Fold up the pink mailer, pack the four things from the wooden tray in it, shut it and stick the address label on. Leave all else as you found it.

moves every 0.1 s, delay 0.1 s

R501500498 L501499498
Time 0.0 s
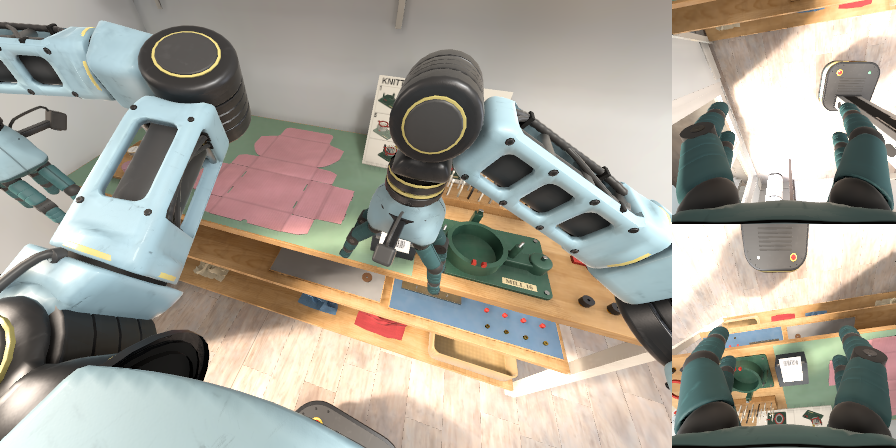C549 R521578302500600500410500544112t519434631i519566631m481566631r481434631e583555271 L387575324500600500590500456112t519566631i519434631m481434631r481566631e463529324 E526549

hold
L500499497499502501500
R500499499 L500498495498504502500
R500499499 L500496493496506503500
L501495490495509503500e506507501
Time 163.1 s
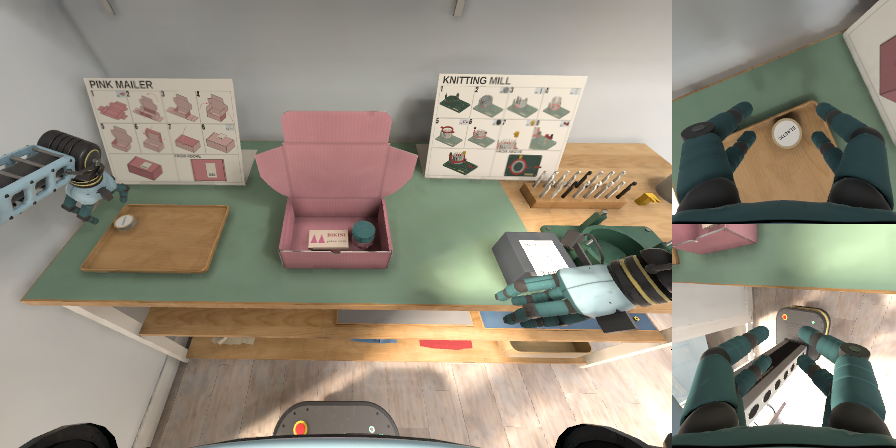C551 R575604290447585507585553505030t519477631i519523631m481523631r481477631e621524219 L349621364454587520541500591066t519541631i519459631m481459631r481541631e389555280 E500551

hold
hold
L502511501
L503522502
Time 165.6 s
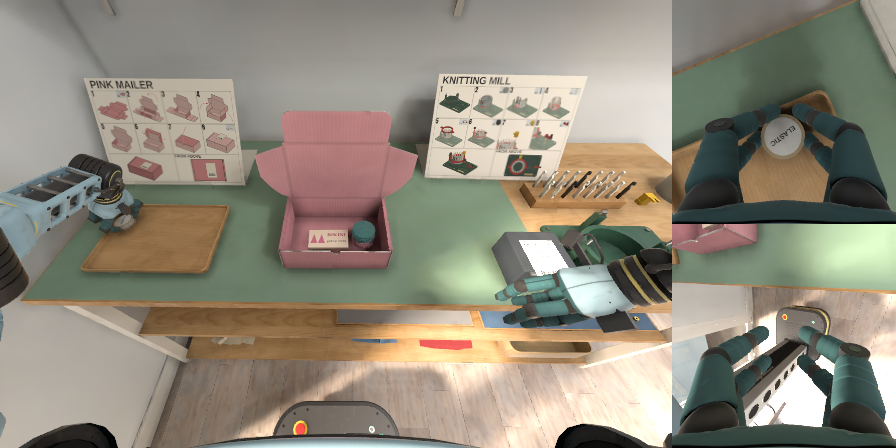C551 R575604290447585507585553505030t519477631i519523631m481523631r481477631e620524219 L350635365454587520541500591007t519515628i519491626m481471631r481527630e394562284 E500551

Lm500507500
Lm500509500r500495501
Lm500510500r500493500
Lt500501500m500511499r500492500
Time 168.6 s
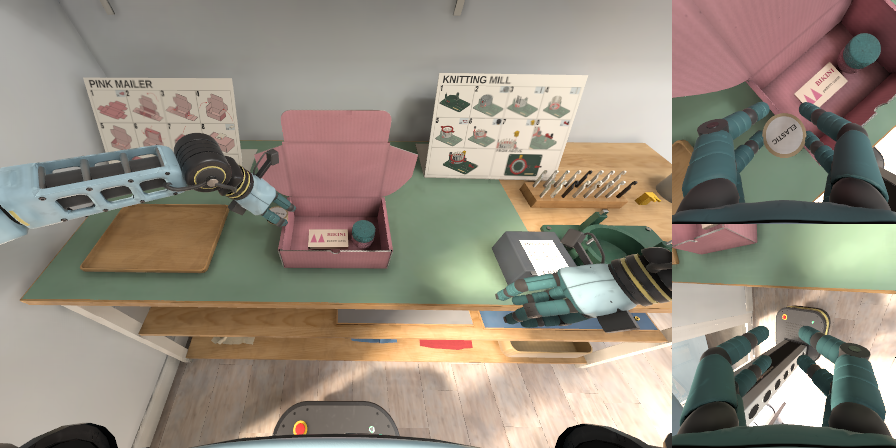C551 R575604290447585507585552505030t519477631i519523631m481523631r481477631e620523219 L474609350537587533566500425030t519523631i519477631m481474632r481528632e397549288 E500551

L563514504500529499500m500529489r500469488
L547525502500522499500r500468488
L531536501501514499500m500530488r500468487e528519514
L516545500501508499500r500467487e520522508
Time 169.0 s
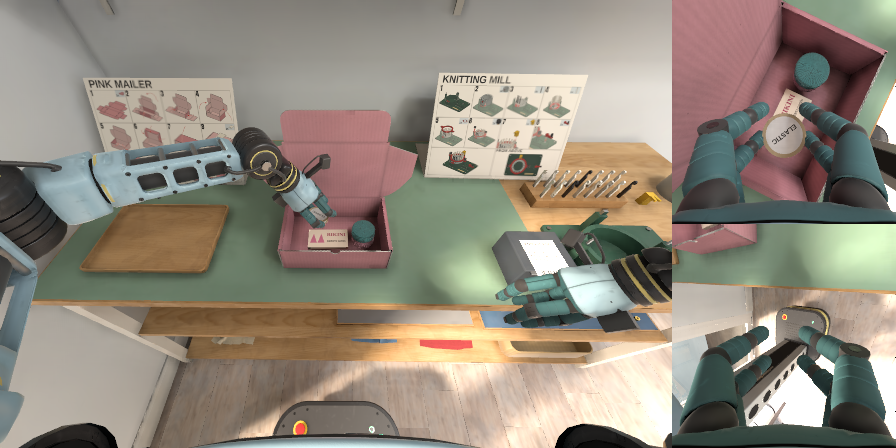C551 R575604290447585507585553505030t519477631i519523631m481523631r481477631e620523219 L495615352545587518538499408030t519523631i519477631m481474632r481527632e410554297 E500551

L506548500m500531488r500466487e514522504
L501539499r500466486
L499526499t500507500i500493500m500526490r500471489
L499513499t500517500i500483500m500515494r500482493
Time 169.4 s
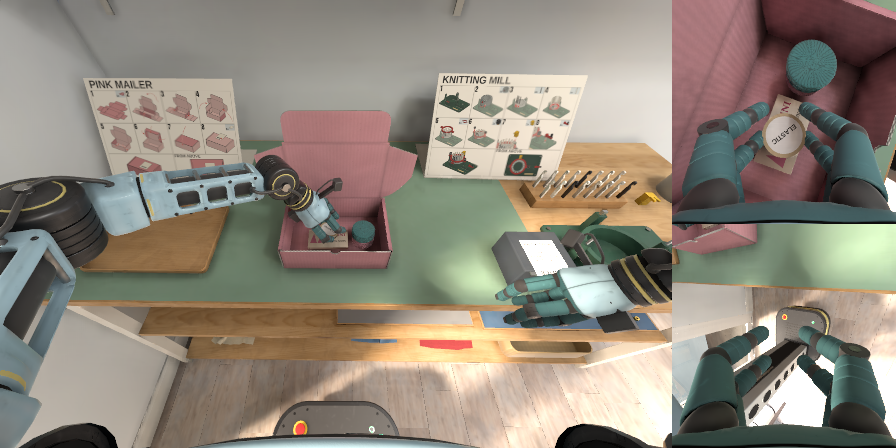C551 R575604290447585507585553505030t519477631i519523631m481523631r481477631e620523219 L498630352546587516534499406030t519523631i519477631m481473632r481527632e414561298 E500551

Lm500513494r500484493
Lm500511495r500487494
Lm500509496r500489496
Lm500508497r500492497
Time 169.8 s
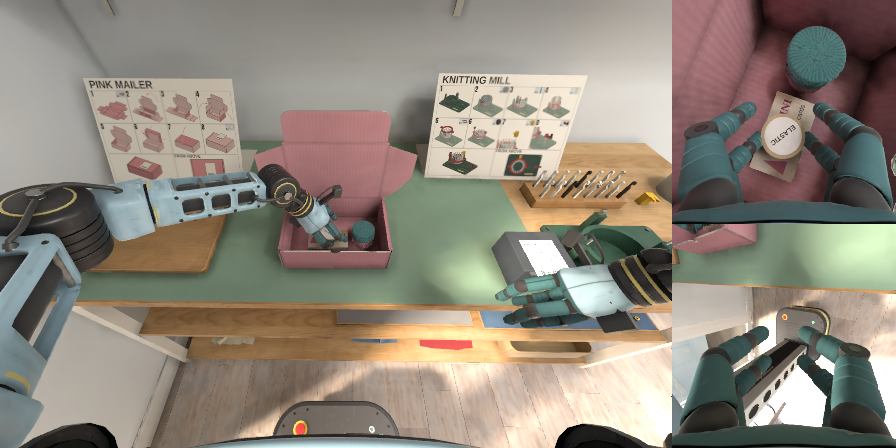C551 R575604290447585507585553505030t519477631i519523631m481523631r481477631e620523219 L498632352547587517534500406062t519539631i519461631m481471630r481527630e414562298 E500551

Lm500506498r500495498
Lm500504499r500497499
Lm500502500r500499500
Lm500500501r500501501
Lm500498501r500503501
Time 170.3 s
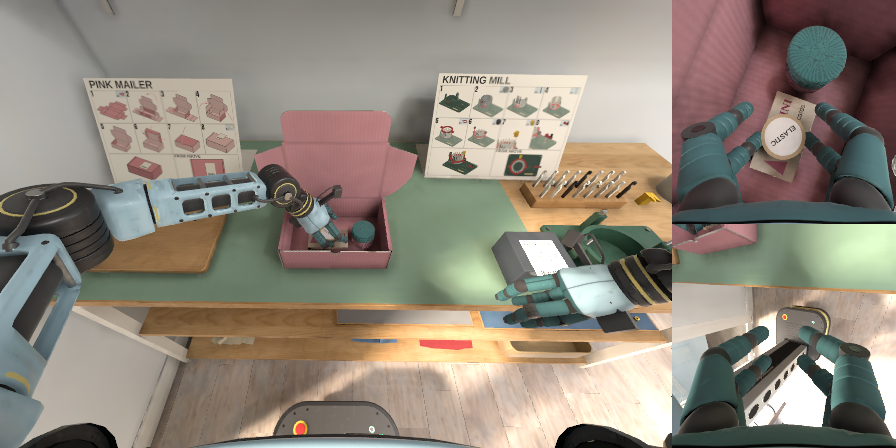C551 R575604290447585507585553505030t519477631i519523631m481523631r481477631e620523219 L498632352547587517534500406064t519540631i519460631m481470630r481528630e414562298 E500551

Lm500496501r500505501
Lm500494501r500507501
Lm500493501r500508501
Lm500493501r500507501
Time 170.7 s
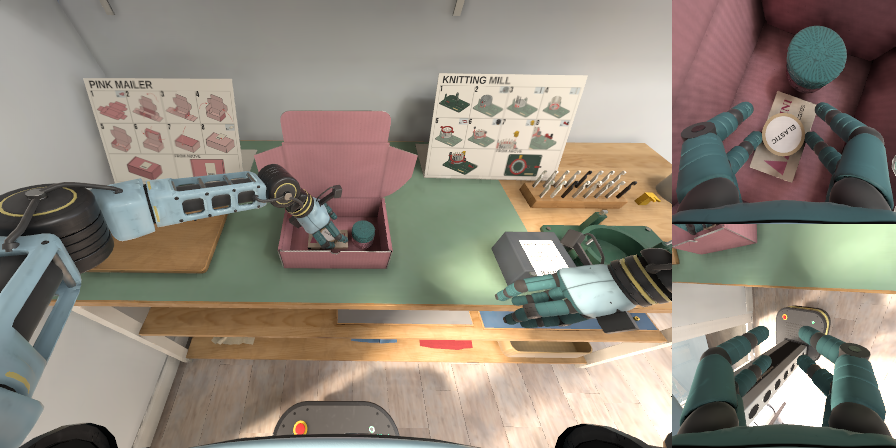C551 R575604290447585507585553505030t519477631i519523631m481523631r481477631e620523219 L498632352547587517534500406064t519540631i519460631m481465631r481535631e414562298 E500551

Lr500505500
hold
Lm500498500r500502500
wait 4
L498499498
hold
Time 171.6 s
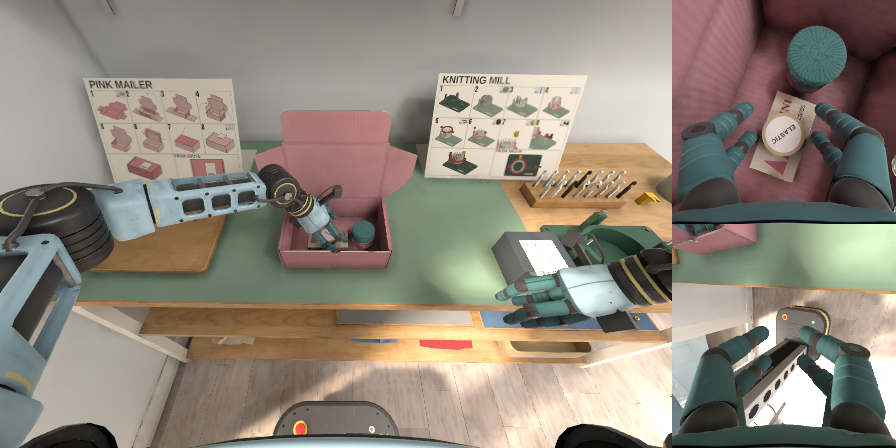C551 R575604290447585507585553505030t519477631i519523631m481523631r481477631e620523219 L498632352547587517534500406064t519540631i519460631m481460631r481540631e414562298 E500551

hold
hold
R490490522505489498500t500501500i500499500m500499500r500501500 L496480499
R481481544509477496500t500504499i500493499m500494499r500506499 L493461499t500494500i500506500m500506500r500494500
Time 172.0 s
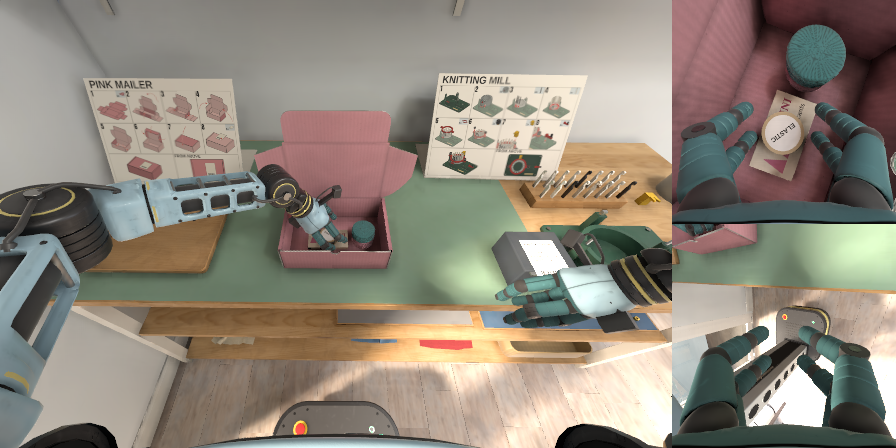C551 R575604290447585507585553506030t519477631i519523631m481523631r481477631e621525221 L497632352547587517534500406064t519540631i519460631m481460631r481540631e413561297 E500551

R474475561513469495500t500501500i500499500m500499500r500501500 L487448499t500488500i500512500m500512500r500488500
R473473566514468495500t500504499i500493498m500493498r500507498 L480447498500502501500t500488500i500512500
R473472567515468495500t500500501i500501500m500501500r500499500e495608588 L467449495499504502500t500488500i500512500m500512500r500488500
R473471567515468495500e473595596 L455453491499506503500t500498500i500502500m500502500r500498500
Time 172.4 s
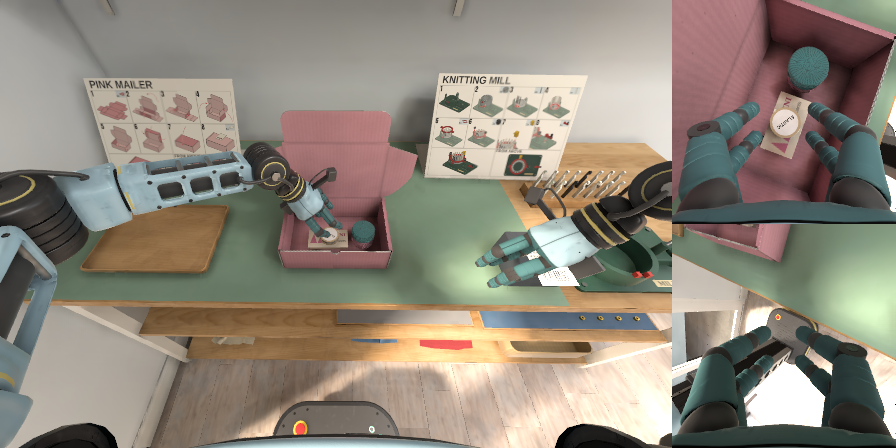C551 R567596310451587500579545543023t519480631i519519630m481519630r481481630e627553245 L492615351546587517533501406043t519529631i519470631m481470631r481530631e406553294 E500551

R471472567515468494500r500497501 L445456489498507504500t500495498i500508498m500508498r500492498
R468472567515467493500t500499500 L439460488498508505500t500495500i500505500m500505500r500495500
R467473566515466493500e449494581 L435461488498509505500t500495500
R469474566515466493500e449474570 L435461488498509505500t500500501i500501500m500501500r500499500
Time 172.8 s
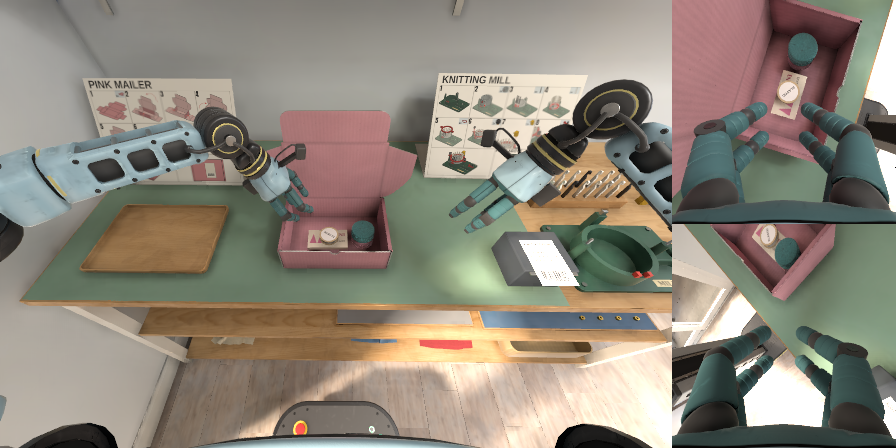C551 R558587334456590497557531576025t519479631i519520631m481521631r481479631e611568276 L474601348543589513526501403029t519523631i519477630m481477631r481523631e394548285 E500551

R471476567515467493500e448462559 L437461489498509505500t500495499i500509498m500510498r500490498
R472478567516467493500e441458553 L443463493497509505500t500499500i500501500m500501500r500499500
R474479566516469494500e435455546 L456467503497508505500t500495499i500506499m500506499r500494499
R475481563515470494500 L471471514498508505500t500501501i500497501m500497501r500503501
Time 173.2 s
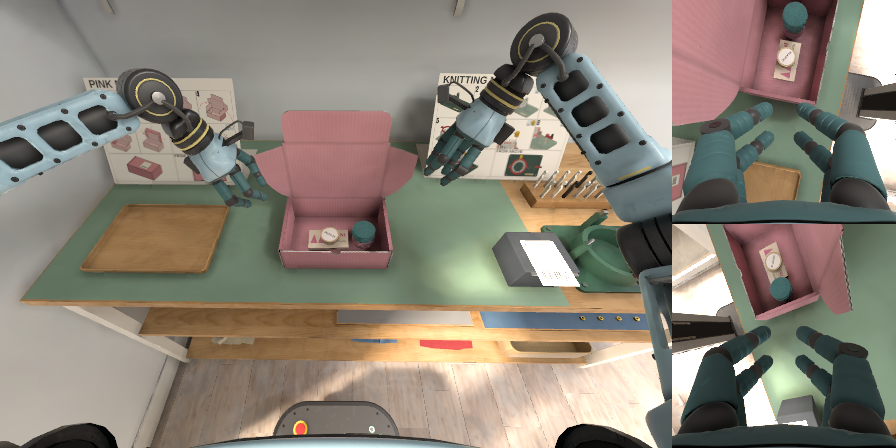C551 R548579357463593494523515596026t519479631i519520631m481521631r481479631e592555296 L454588345540592507516500401022t519520631i519481630m481482630r481519630e388544278 E500551

R483486546512478495500 L489475530498508505500
R491491524 L505477545498508506500
L517479553499507505500
R503498502503499499500 L523481554500507505500
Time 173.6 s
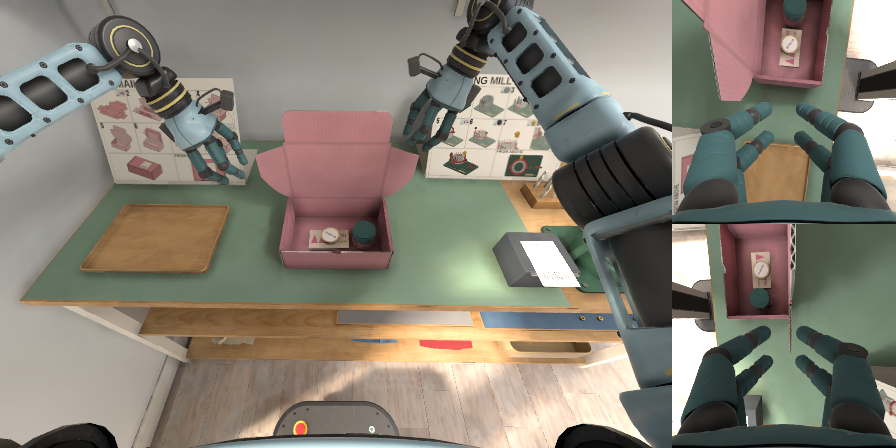C551 R543575371468595496500504600026t519479631i519521631m481521631r481479631e577545301 L450580356535594500506498400025t519520631i519479631m481480631r481521631e402540289 E500551

L523485548500506505500
L515490531
L508495514
R499499497
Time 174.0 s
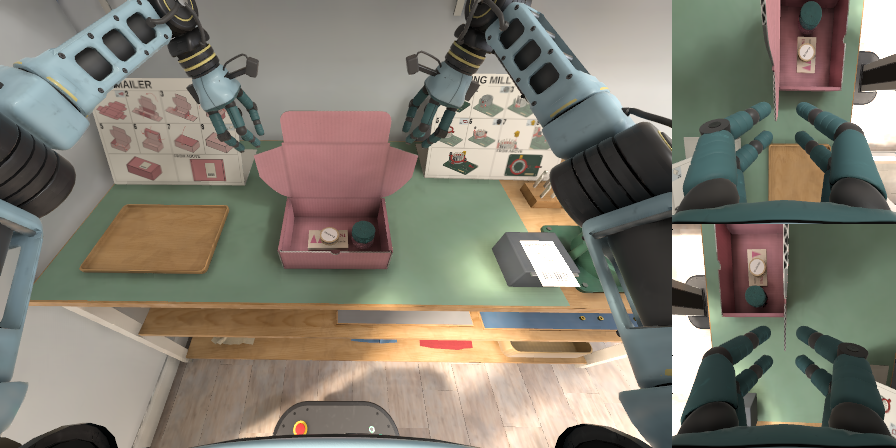C551 R542575372469595498500502600026t519479631i519521631m481521631r481479631e576545301 L455575371531595497500496400025t519520631i519479631m481479631r481521631e421537299 E500551

hold
hold
L500500499
hold
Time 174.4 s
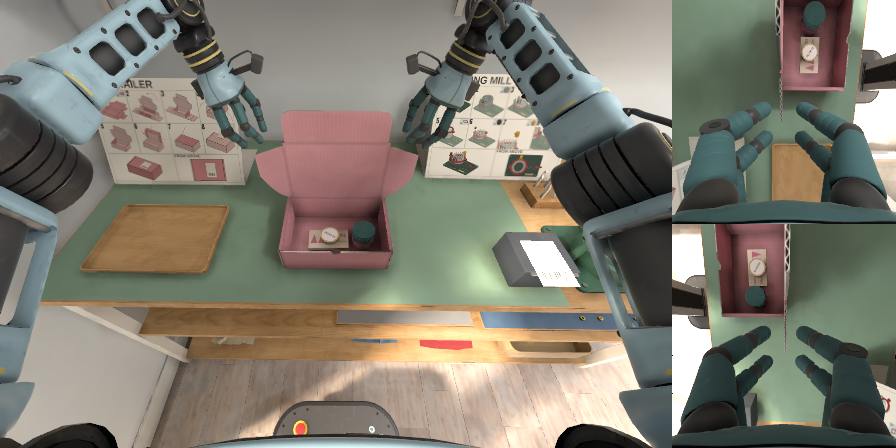C551 R543575372469595498500502600026t519479631i519521631m481521631r481479631e576545301 L456575372530595498500497400025t519520631i519479631m481479631r481521631e422537299 E500551

hold
R501499496
hold
hold
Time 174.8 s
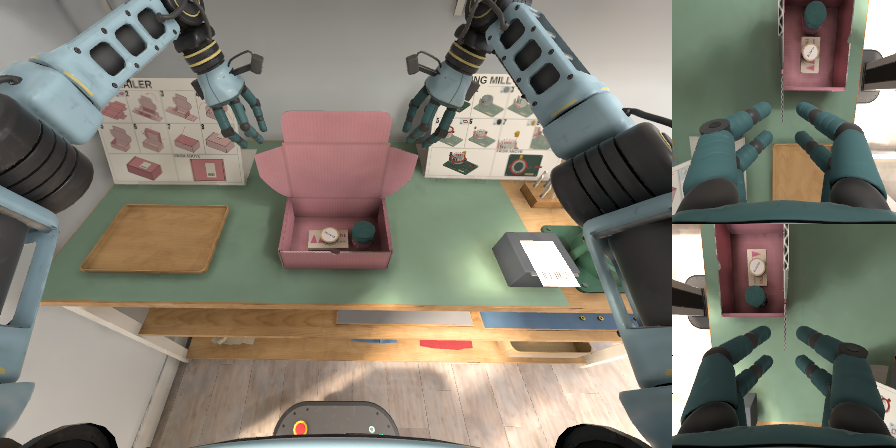C551 R543575372469595498500502600026t519479631i519521631m481521631r481479631e577546301 L456575372530595498500498400025t519520631i519479631m481479631r481521631e422537299 E500551

hold
hold
R496516498500501500500t500501500 L506516498t500498500m500501500r500499500
R492530498500502500500t500506498i500493498m500493498r500508498 L512530498500499500500t500494498i500507498m500508498r500492498
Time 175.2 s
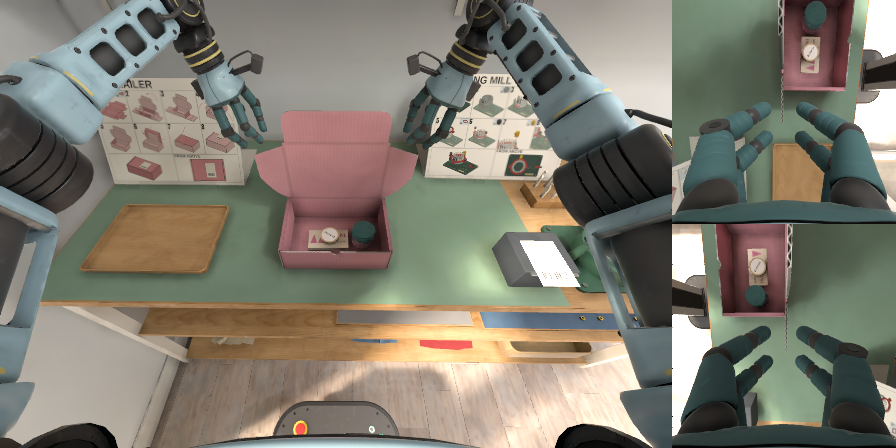C551 R542576372469595498500502600025t519479631i519521631m481521631r481479631e577546301 L456576372530595498500498400025t519520631i519479631m481479631r481521631e422538299 E500551

R491534498t500505500i500496500m500496500r500505500 L513534498t500494500i500504500m500505500r500495500
R493526498t500505500 L510526499t500495500i500504500m500505500r500495500
R494520498t500503501i500498501m500498501r500503501 L507520498t500496501i500502501m500503501r500497501
R495516497t500504501i500497501m500497501r500504501 L505516497t500495500i500503501m500504500r500496500
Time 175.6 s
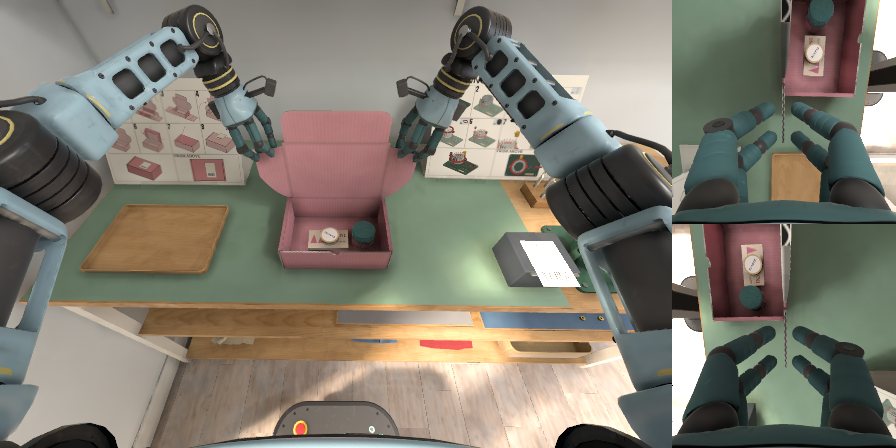C551 R540586371469595498501502600016t519485631i519516631m481517631r481484631e579552301 L460586372530595498501497400014t519514631i519483631m481485631r481515631e421542300 E500551

R496510497t500505500i500496500m500496500r500505500 L503511497t500495500i500504500m500505500r500495500
R498505497500502500500t500506500i500495500m500496500r500505500 L502505497501498500500t500494500i500505500m500505500r500495500
R499501493501511500500t500506500i500495500m500495500r500506500 L501501494502489500500t500495500i500505500m500505500r500495500e485498495
R499500488502522500500t500506500i500496500r500505500 L501499488503478500500t500495500i500504500m500505500r500495500e471494489
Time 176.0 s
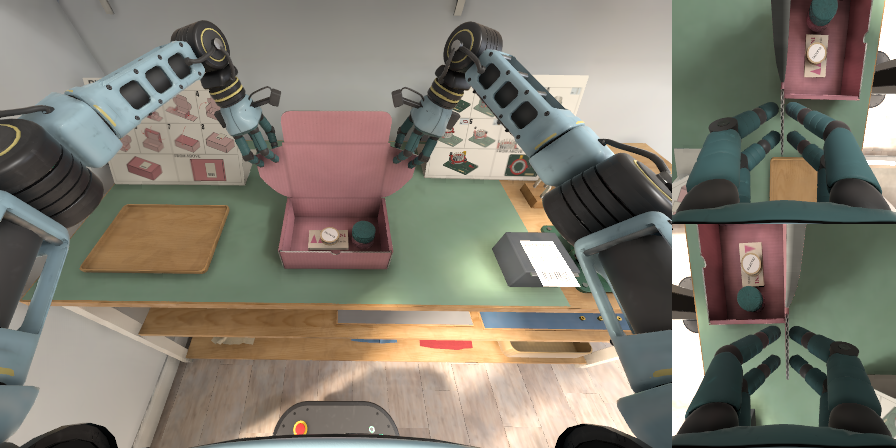C551 R539589371469595500505502600005t519491631i519512631m481513631r481490631e580554300 L461589371530595500505498400003t519508631i519488631m481490631r481510631e419543299 E500551

R498499484503533500500t500505500i500495500m500496500r500505500 L502499483502467500500t500499500i500505500m500500499r500495500e466493485
R496499482501541500500t500502500i500495500m500501500r500505500 L504499481501460499500i500505500m500500499r500496500e470491485
R494499483500545500500t500508496i500490496m500488495r500510495 L506499483500455499500i500505500r500497500e478491487
R491500485500546501500t500518489i500477486m500472484r500523485 L508499485500454499500t500491496i500508496m500514495r500492496
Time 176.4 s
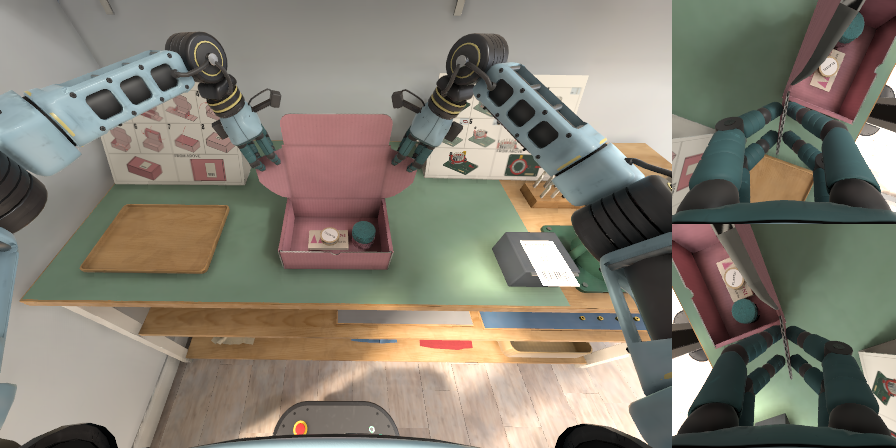C551 R538589366474595515548499588000t519493632i519508631m481515632r481496631e591559296 L462589367526595515547501412000t518509632i519492631m481485632r481505631e407540294 E500551

R489500487500546501500t500527482i500467475m500459471r500532474 L511499487500453499500t500481490i500521488m500530485r500478487
R487499488500546501500i500466474m500460471 L513500487500454499500t500472482i500532476m500542472r500469475
R486499488501545501500m500461472r500528477 L514500488501455499500t500472482i500534475m500540471r500469475
R486500489502543501500 L514500489502457499500i500534474
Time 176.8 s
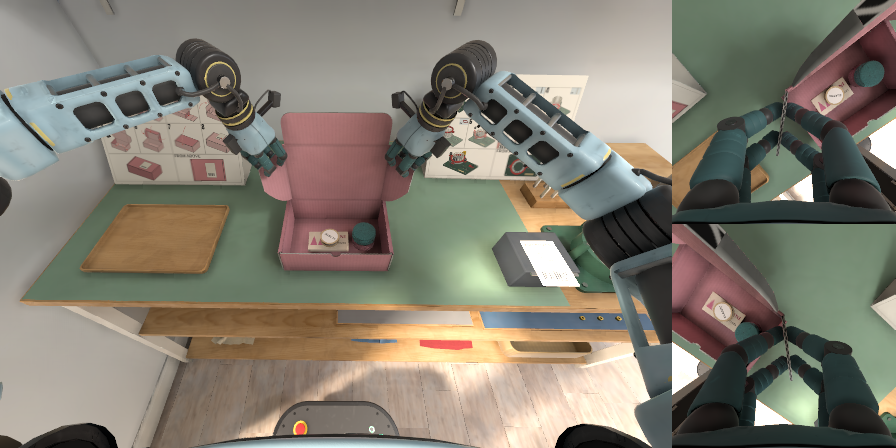C551 R534589363485595527586499550000t519495630i519507630m481512631r481499628e593560294 L466589363515595527586501449000t518506631i519494631m481489631r481502629e405536292 E500551

R486501490504540502500m500462473 L513500490503460499500
R487501490505537502500 L513501490505463498500t501474483
R488502490506533502500e491508503 L512502489507467498500
R489503488508528502500 L510503488509472497500e508492502
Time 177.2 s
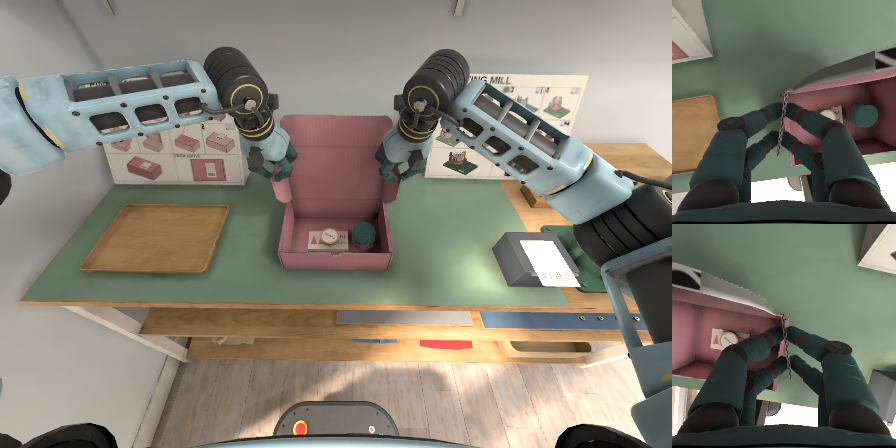C551 R530590360498593536600499507000t519495630i519507630m481511631r481499628e590561296 L470590360502593536600501492000t518506631i519494630m481489631r481502629e408533293 E500551

R492505485512519502500 L507505484512480498500e501492498
R495508480517511502500 L504508480516489498500
R498511477520505501500 L502511477520495499500
R499514475522501501500 L501514475522499499500
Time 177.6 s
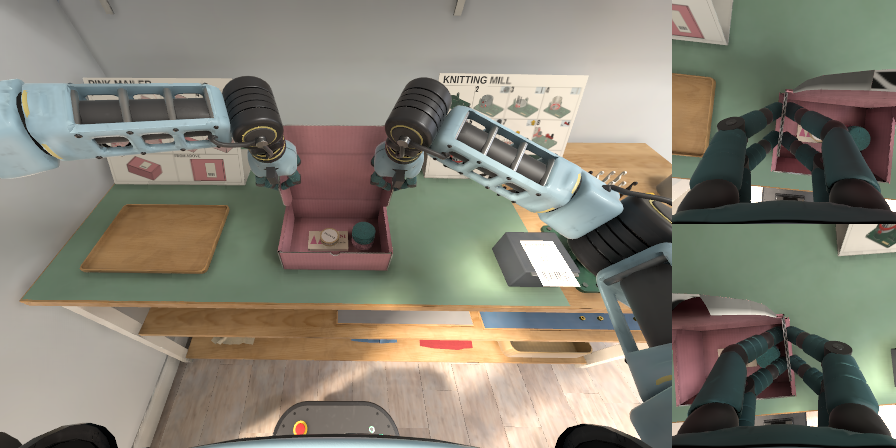C551 R528592354504585552599502490000t519495630i519507630m481511631r481499628e593565293 L471592355496586552599499510000t519506631i519494631m481489631r481502629e407531291 E500551

R499517476523500500500 L500517476523500499500
R500518477523500500500 L500518477523500499500
R500518479521499500500 L500518479521501500500
R500517482519498499500 L500517482519502500500
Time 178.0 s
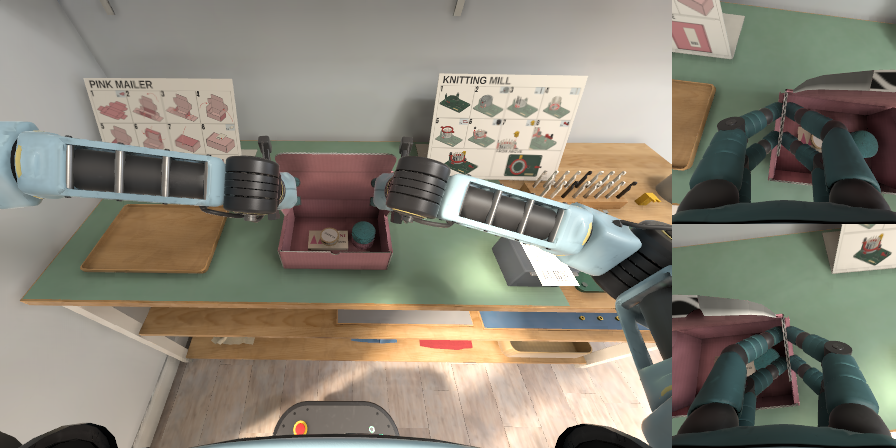C551 R528598347504568573599504491000t519495630i519507630m481511631r481499628e599570288 L471598348497569573600496509000t519506631i519494630m481489631r481502629e403534290 E500551

R499515485516497499500e510497493 L500515485516502501500
R499512488513497499500e508470504 L500512488513502501500
R500508492508498499500e505465508 L500508492508502501500
Re502476506
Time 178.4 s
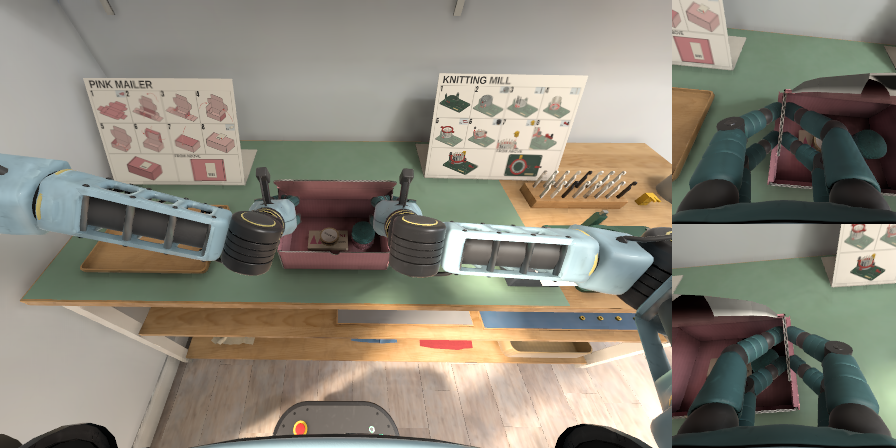C551 R528602343502555583600504494000t519495630i519508630m481511631r481499628e602565287 L471602344498556583600495506000t519505630i519493631m481490631r481502629e403539291 E500551

R501501498 Lt500475485i500535473r500469475
R501500499500500500500
Ri500465473m500462472r500528478 L501499500
hold
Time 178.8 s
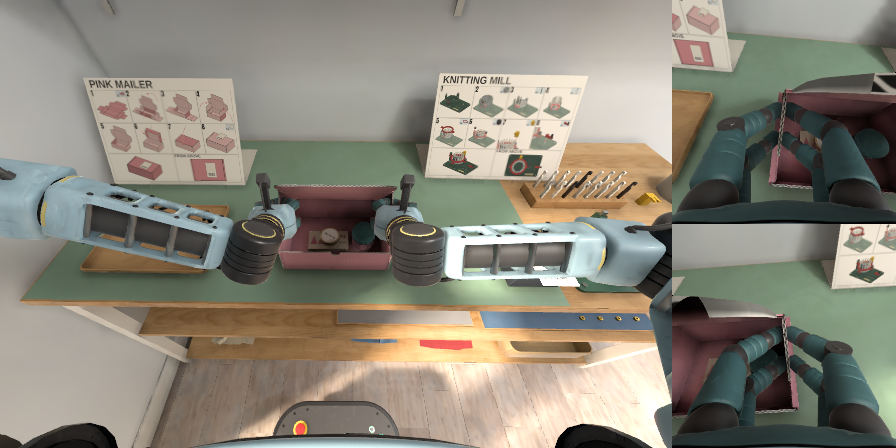C551 R529602343503554584600504494000t519495630i519508630m481511631r481499628e602562288 L471602343498555583600496505000t518506631i519493631m481489631r481502629e403539291 E500551

Lt500487493i500520488m500522488r500483489
Lt500500499i500499500m500501500r500501500
Lt500502500i500498500m500498500r500502500
Lt500504500i500496500m500496500r500504500
Lt500507500i500495500m500495499r500508500
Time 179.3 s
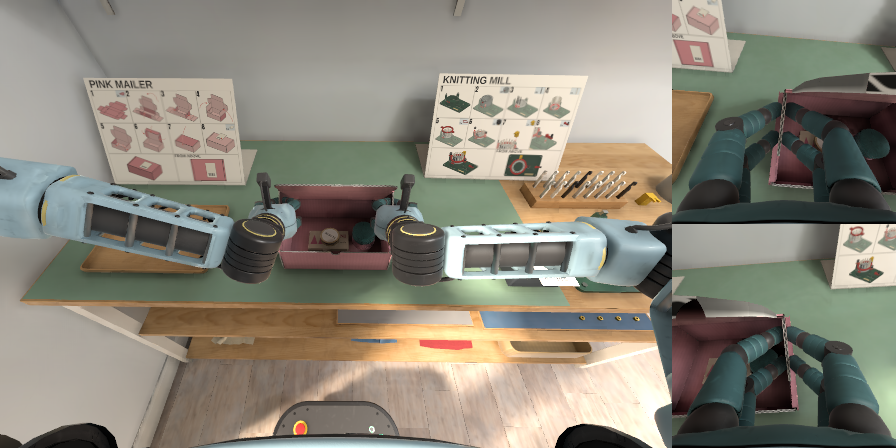C551 R529602343503555584600504494000t519495630i519508630m481511631r481499628e602562288 L471602344498555583600496505001t518508631i519491631m481487632r481504630e403539291 E500551

Lt500507500i500494500m500495499r500509501
Lt500504500i500497500m500497499
Lm500502500
L499496495t500511500i500489500m500492500r500514501
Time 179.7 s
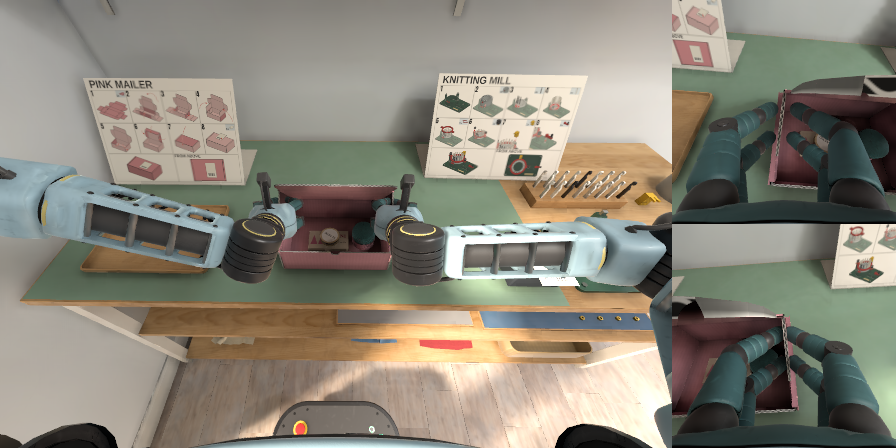C551 R529602343503555584600504494000t519495630i519508630m481511631r481499628e602562288 L471602344498555583600496505012t518514631i519486631m481482631r481512630e403539291 E500551

L499490490t500523500i500477500m500480500r500525501
L499482482t500534500i500466500m500468500r500535500e498489495
L500476474t500527500i500472500m500472500r500529500
L494478474493498497500
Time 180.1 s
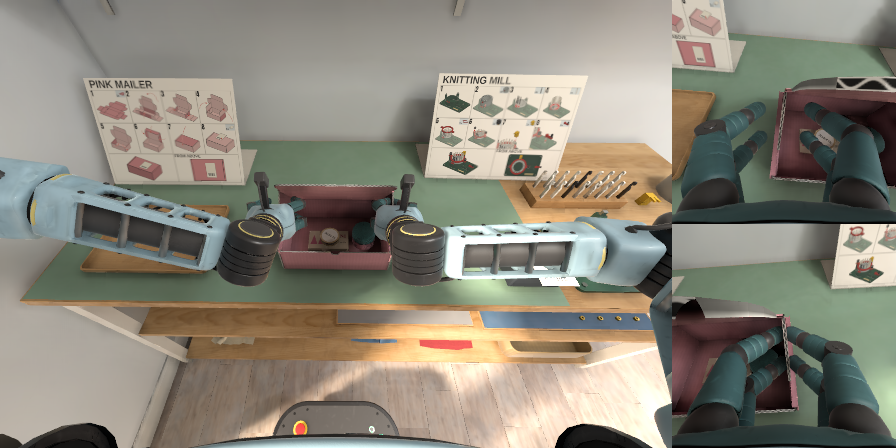C551 R529602343503555584600504494000t519495630i519508630m481511631r481499628e602562288 L471598340498555583600496505062t518540632i519462632m481462632r481537632e402536290 E500551

L484486482480496492500
L474494491472498485500
L469498496473502477500
Rt500524485r500528479 L470500498480504472500
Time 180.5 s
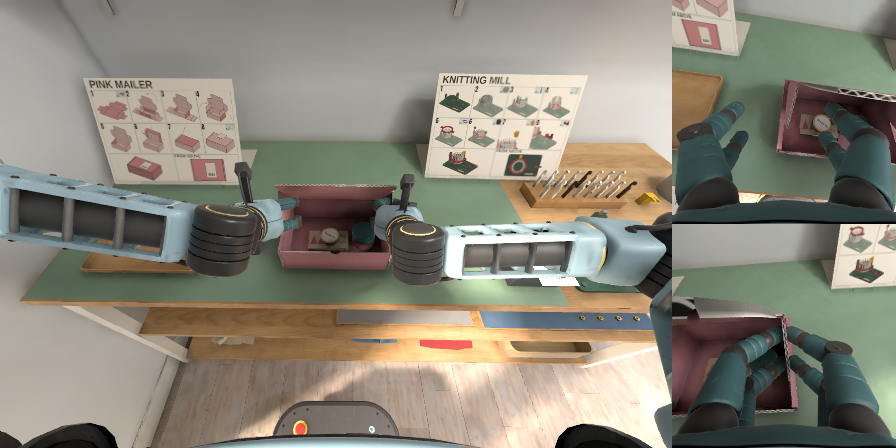C551 R529602343503555584600504495000t519495630i519507630m481511631r481499628e602562288 L465595334503572569599487509084t518550631i519450631m481450631r481550631e389536277 E500551

L472501499486503471500
L476502501487501472500
L480503504484500473500
L486504506481501474500
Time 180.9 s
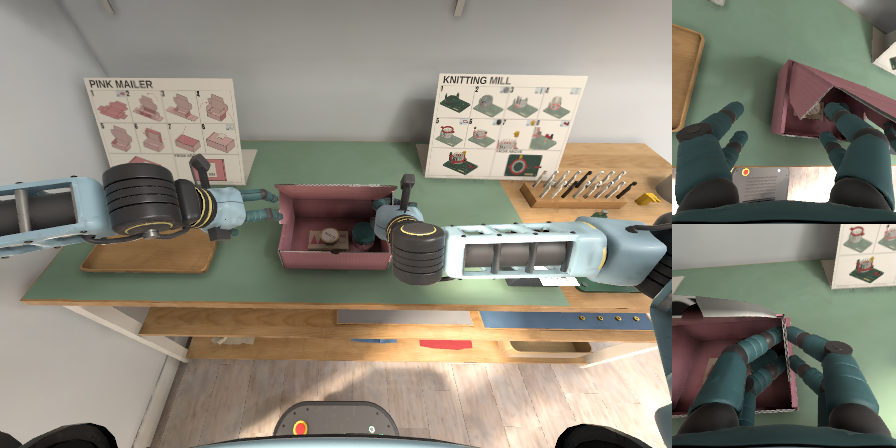C551 R529602343503555584600504494000t519495630i519507630m481511631r481499629e603562288 L457596333531578554589457512084t518550631i519450631m481449631r481551631e377544259 E500551

L491505509479502475500
L495506511479502475500
L498506512478502475500
L500506512478502475500
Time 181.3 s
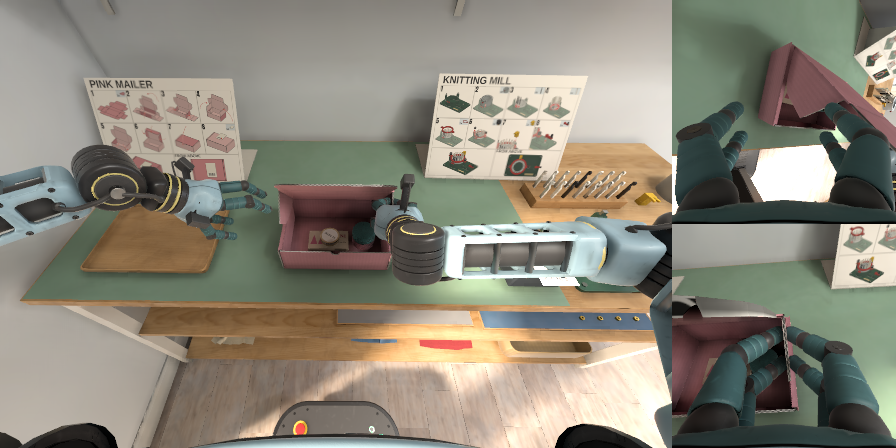C551 R529602343503555584600504494000t519495630i519507630m481511631r481499629e603562288 L454598336555576533574437524084t518550631i519450631m481449631r481551631e377546259 E500551

L502506512478502475500
L502507512478502475500
L503507512479502475500e513512528
L503508512479502475500e517514531
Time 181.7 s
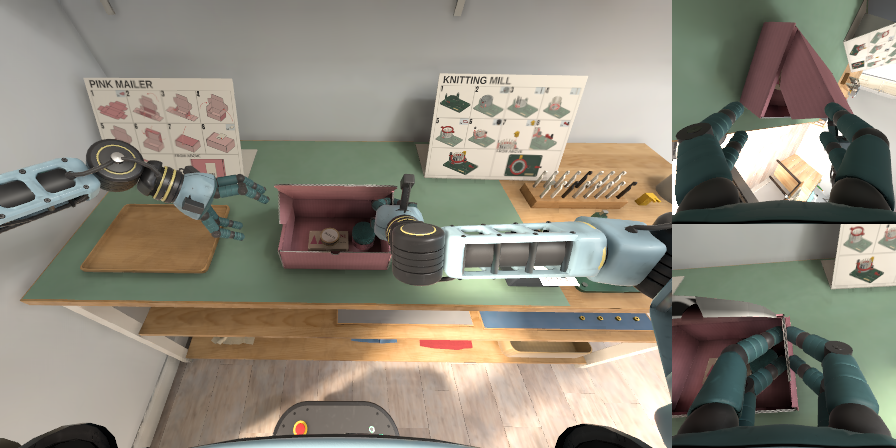C551 R529602343503555584600504494000t519495630i519507630m481511631r481499629e603562288 L455600340577563512554426541084t518550631i519450631m481449631r481551631e380550267 E500551

L503508511479502475500
L502508511478502475500
L502508511478502475500
Ri499465473m499462471r499528480 L503509511478502476500
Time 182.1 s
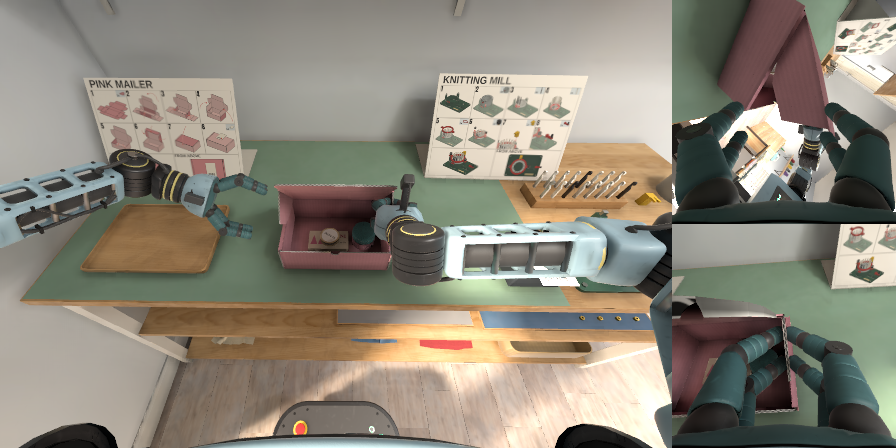C551 R529602343503555584600504494000t519495630i519507630m481511631r481499629e603562288 L456603344592539496533427559084t518550631i519450631m481449631r481551631e388557277 E500551

L503510511478502476500
L509508509482501480500
L518504505
L526501501496500495500
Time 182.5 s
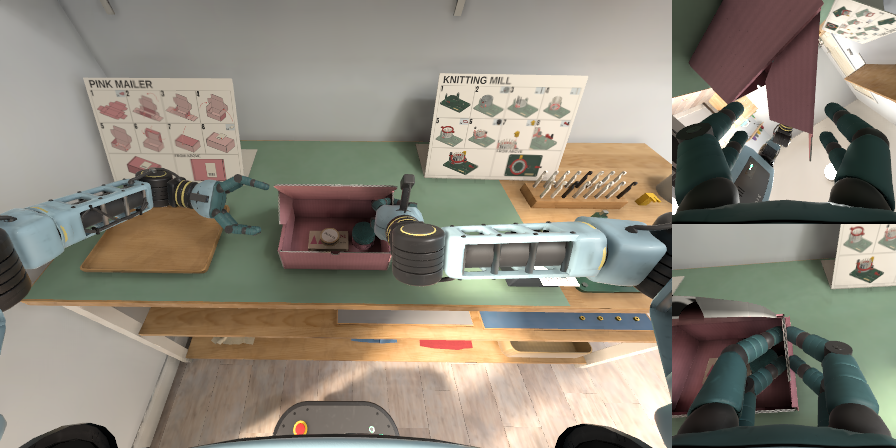C551 R529602343503555584600504494000t519495630i519507630m481511630r481498629e603562287 L457605348599511488516436575084t518550631i519450631m481449631r481551631e398566285 E500551

L530500499
L532499498
L532499498
L526499498t500489500i500511500m500511500r500489500
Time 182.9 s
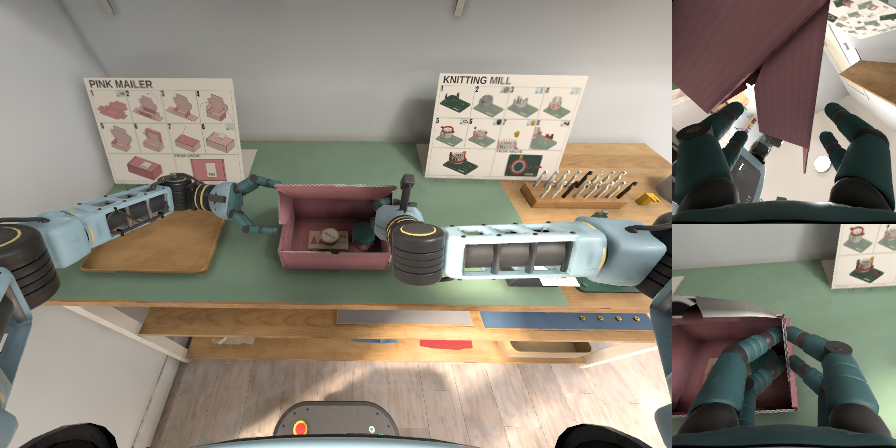C551 R529602343503555584600504494000t519495630i519507630m481511630r481498629e603562287 L467606348599509488515437577084t518550631i519450631m481449631r481551631e400567287 E500551

L516499499
L507500499t500489500i500511500m500511500r500489500
Lt500500499i500501500m500501500r500499500
Lt500496500i500508500m500507500r500493500
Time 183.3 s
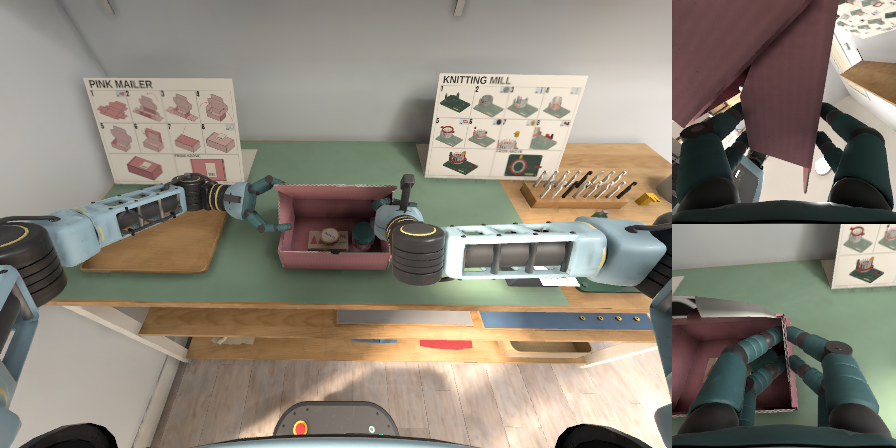C551 R529602343503555584600504494000t519495630i519507630m481511630r481498629e603562287 L473606348599509488515437577068t518541631i519458631m481458631r481542631e400568287 E500551

Lt500490499i500516499m500515499r500485499
Lt500487499i500520498m500519498r500480498
hold
L500499499500500500500i500517498m500516498
Lt500488499
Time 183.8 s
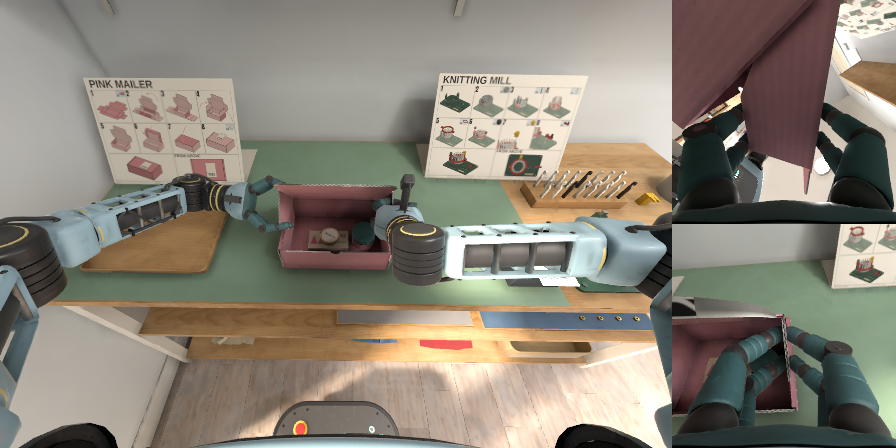C551 R529602343503555584600504494000t519495630i519507630m481511630r481498629e602562287 L473606348599508488514437577064t518541631i519461631m481461631r481541631e400568287 E500551

L501499498
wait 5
L502499498
hold
hold
Rt500518490i499472481m499469480r499522486
Rt500506497i500489495m500488495r500508496
Rt500499500i500501500m500501500r500499500
Rt500497500i500503500m500503500r500497500
